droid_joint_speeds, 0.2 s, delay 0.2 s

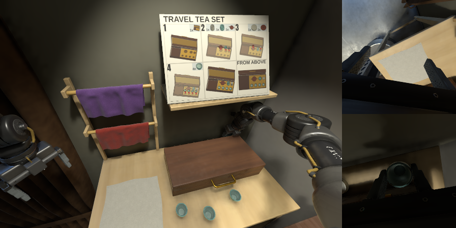R joints 77 50 -94 53 -54 0 95, 650 -553 56, 34 -1 -94, -2 -100 0, 47. L joints 127 44 -126 123 -69 17 -147, 448 318 262, 0 0 -100, 75 -66 0, 110. Torso joints 787. Base. Head -14 35. Camera 135 -21 680, 79 -20 -58, -25 -97 0

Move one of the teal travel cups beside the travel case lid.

[-0.12, 0.36, 0.15, 0.61, 0.37, -0.25, 0.11, 0.59, 0.00, -0.01, 0.01, 0.01, 0.00, 0.00, 0.02, 0.00, 0.000, 0.000, 0.000, 0.00, 0.00, 0.00]
